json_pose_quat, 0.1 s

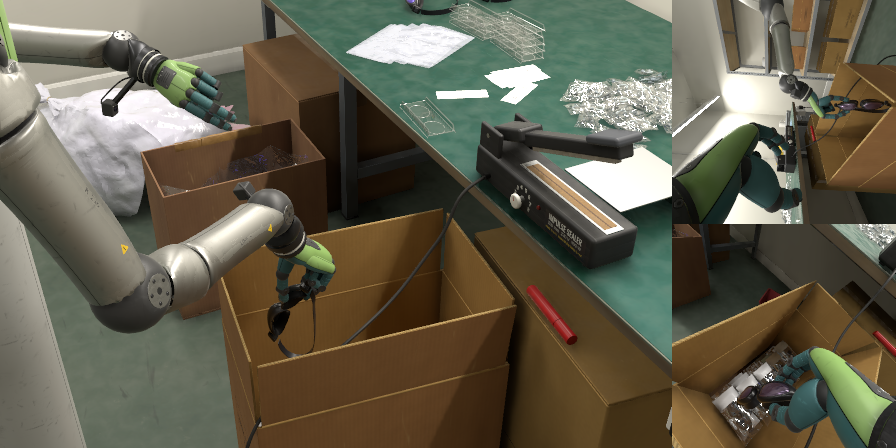R 469 9 619, -22 6 -97, 95 22 -21, 25, tips 15 22 124, 24 63 126, 6 62 125, -10 43 55, -22 42 51. L 438 268 835, 76 -25 -60, 6 95 -32, 57, tips 15 -11 125, 24 -83 126, 6 -83 125, -10 -40 66, -22 -39 60. Camera 105 -1073 1555, 31 76 -57, 92 -39 -2
{"right": {"position": [0.469, 0.009, 0.619], "rotation": [0.108, -0.624, -0.773, 0.046], "gripper": 0.025, "thumb": [0.015, 0.022, 0.124], "index": [0.024, 0.063, 0.126], "middle": [0.006, 0.062, 0.125], "ring": [-0.010, 0.043, 0.055], "little": [-0.022, 0.042, 0.051]}, "left": {"position": [0.438, 0.268, 0.835], "rotation": [0.417, -0.043, 0.894, -0.159], "gripper": 0.057, "thumb": [0.015, -0.011, 0.125], "index": [0.024, -0.083, 0.126], "middle": [0.006, -0.083, 0.125], "ring": [-0.010, -0.040, 0.066], "little": [-0.022, -0.039, 0.060]}}

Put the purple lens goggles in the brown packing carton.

{"right": {"position": [0.462, 0.007, 0.566], "rotation": [0.106, -0.626, -0.771, 0.047], "gripper": 0.010, "thumb": [0.018, 0.044, 0.119], "index": [0.022, 0.052, 0.122], "middle": [0.006, 0.055, 0.122], "ring": [-0.010, 0.044, 0.055]}, "left": {"index": [0.024, -0.083, 0.125], "middle": [0.006, -0.083, 0.126], "little": [-0.021, -0.039, 0.059]}}
